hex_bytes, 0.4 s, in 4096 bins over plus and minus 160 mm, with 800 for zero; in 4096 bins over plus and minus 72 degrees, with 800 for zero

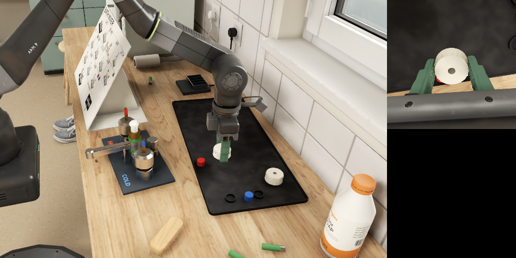R 100 603 788, 0 100 0, 11 0 -99, 46. Base. Camera 670, 2 56 83, 100 -4 0

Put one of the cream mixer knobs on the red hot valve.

46E6136487FE7FD764AC9800800800
